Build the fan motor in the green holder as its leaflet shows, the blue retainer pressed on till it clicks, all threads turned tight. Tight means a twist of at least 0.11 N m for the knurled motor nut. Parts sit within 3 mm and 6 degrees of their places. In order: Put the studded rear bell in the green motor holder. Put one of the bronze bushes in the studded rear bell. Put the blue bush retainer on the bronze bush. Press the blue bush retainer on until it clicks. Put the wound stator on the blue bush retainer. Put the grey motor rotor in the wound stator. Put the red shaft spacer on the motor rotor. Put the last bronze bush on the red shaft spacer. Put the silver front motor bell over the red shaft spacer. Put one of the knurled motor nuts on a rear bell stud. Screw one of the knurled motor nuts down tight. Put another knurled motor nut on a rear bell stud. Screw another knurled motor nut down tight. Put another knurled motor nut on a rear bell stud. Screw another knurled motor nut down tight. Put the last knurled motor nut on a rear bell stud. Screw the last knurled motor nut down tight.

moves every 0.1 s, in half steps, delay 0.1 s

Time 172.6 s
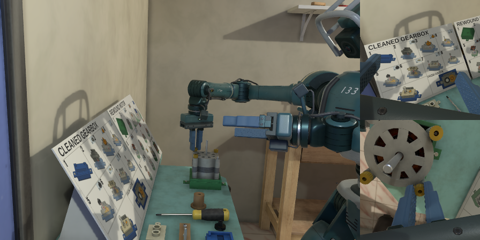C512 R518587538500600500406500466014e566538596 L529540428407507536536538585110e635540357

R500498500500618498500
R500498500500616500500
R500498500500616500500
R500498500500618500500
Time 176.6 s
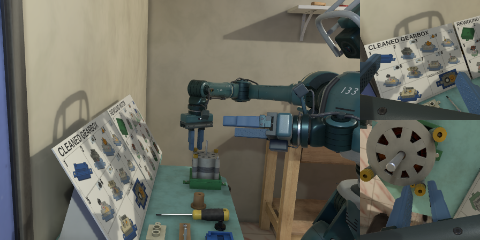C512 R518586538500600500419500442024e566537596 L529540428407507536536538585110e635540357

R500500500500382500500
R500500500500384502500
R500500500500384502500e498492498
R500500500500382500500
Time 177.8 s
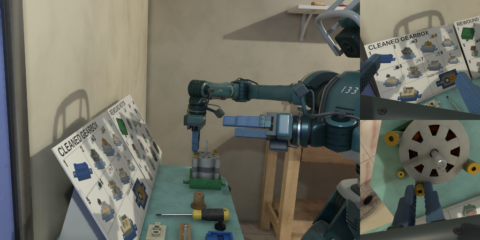C512 R518587538500600500466500406014e566538596 L529540428407507536536538585110e635540357

R500500500500616498500
R500498500500618500500
R500498500500618500500
R500498500500616500500
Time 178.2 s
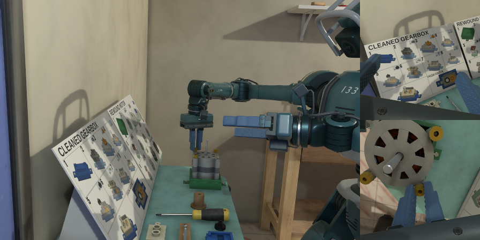C512 R518587538500600500410500456014e566538596 L529540428407507536536538585110e635540357

R500498500500618500500
R500498500500618498500
R500498500500616498500
R500498500500616500500e498496498
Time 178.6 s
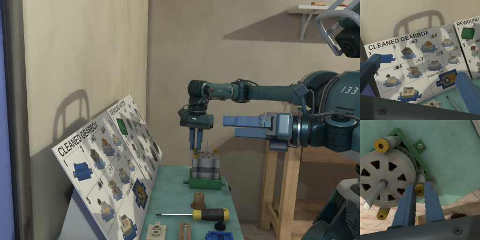C512 R518587538500600500414500552014e566539595 L529540428407507536536538585110e635540357

R500498500500618500500
R500498500500618500500
R500498500500616498500
R500498500500616498500
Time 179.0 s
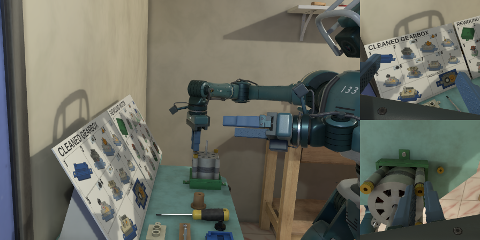C512 R518587538500600500486500599014e566539596 L529540428407507536536538585110e635540357

R500498500500618500500
R500498500502618500500
R500498500502616500500e498496498
R500498500500616500500
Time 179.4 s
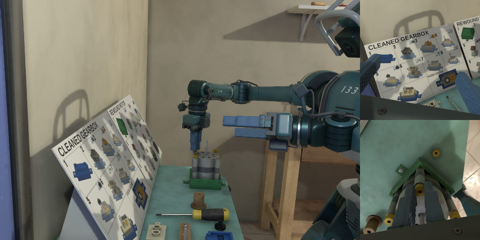C512 R518587538500600500568500573014e566540595 L529540428407507536536538585110e635540357

R500498500500618500500
R500498500500618500500
R500498500500610500500
R500498500500568500500
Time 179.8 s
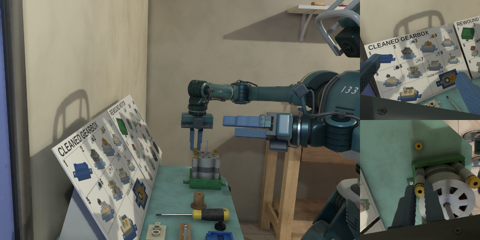C512 R518587538500600501600500494014e566540595 L529540428407507536536538585110e635540357

R500498500500524500500
hold
hold
R500498500500450500510
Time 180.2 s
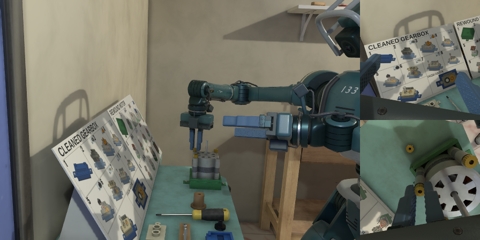C512 R518587538500600501593501464014e566540595 L529540428407507536536538585110e635540357

R500498500500400500500
R500498500500384500500
R500502500500384500500
R500502500500384500500e500490502
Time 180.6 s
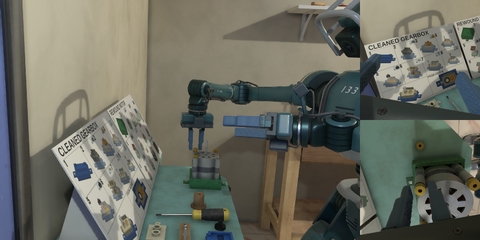C512 R518586538500600501598500522024e566540595 L529540428407507536536538585110e635540357

R500500500500382500500
R500498500500382500500
R500500500500382500500
R500500500500382500500
